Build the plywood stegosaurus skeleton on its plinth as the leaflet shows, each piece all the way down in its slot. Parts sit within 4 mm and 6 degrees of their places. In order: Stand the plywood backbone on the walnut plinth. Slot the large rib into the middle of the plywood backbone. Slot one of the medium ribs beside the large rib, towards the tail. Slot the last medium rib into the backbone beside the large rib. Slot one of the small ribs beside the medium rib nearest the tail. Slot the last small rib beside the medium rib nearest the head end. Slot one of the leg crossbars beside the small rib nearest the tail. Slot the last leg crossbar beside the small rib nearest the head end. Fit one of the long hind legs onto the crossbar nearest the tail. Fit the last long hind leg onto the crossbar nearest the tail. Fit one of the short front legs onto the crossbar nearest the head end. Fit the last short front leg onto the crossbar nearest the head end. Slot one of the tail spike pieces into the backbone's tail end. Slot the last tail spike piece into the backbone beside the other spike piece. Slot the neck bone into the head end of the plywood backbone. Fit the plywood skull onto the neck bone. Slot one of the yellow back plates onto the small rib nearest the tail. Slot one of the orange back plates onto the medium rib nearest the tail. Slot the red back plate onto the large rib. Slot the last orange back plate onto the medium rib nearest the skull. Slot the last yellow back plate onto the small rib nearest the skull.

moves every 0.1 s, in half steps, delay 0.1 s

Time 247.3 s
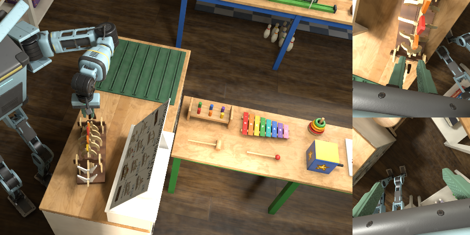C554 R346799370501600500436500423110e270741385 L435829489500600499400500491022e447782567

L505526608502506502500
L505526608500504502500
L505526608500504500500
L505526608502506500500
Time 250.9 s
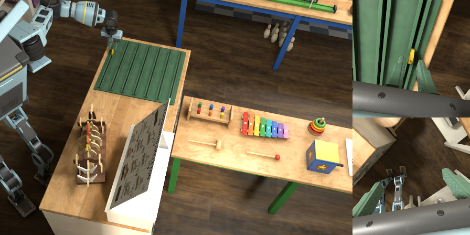C554 R346799370501600499436500423110e270742385 L442878640501600499401501516022e368805629

L502516500e498512498
hold
hold
L500498500500500500478
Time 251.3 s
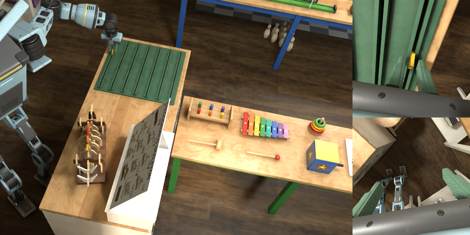C554 R347799370501600499436500423110e270741385 L443881640502600499401502516022e368806629

hold
L500500500
hold
hold
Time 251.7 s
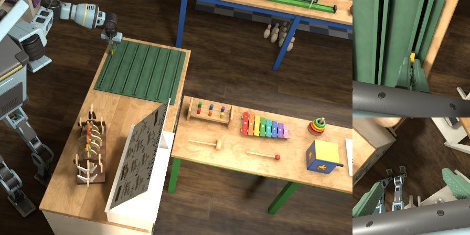C554 R346799370501600499436500423110e270741385 L443881640502600499401502516005e368806629

hold
L500484500
L500468498
L500460488
L498462471
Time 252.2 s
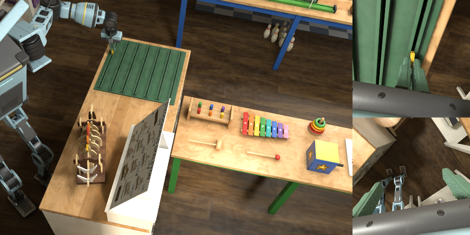C554 R346799370501600499436500423110e270741385 L443876639502600499401502516005e367804629

L497462443500498500500
L495462416500496500500e490492500
L493464402500494500500e496498499
L494466398498494502500e502498500
